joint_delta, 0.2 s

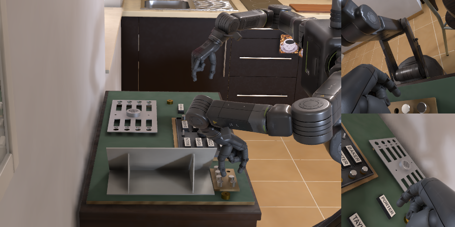R joints 86 83 -82 126 78 -57 21, 407 -297 144, 0 0 -100, 90 43 1, 35, tips 15 12 125, 15 81 126, 6 44 74, -10 40 66, -21 39 59. L joints 79 58 -86 93 115 -101 -119, 367 301 52, 0 -1 -100, 91 42 0, 24, tips 15 -20 124, 15 -74 126, 6 -43 74, -10 -40 66, -22 -39 60. Torso joints 282. Base. Camera 607 1761 804, -4 -93 -37, -100 3 3

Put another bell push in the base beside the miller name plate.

Rt500499500i500500500m500500500r500500500l500500500 L492498497499491506498494t500496500i500506500m500500499r500500500l501500500 B500500500
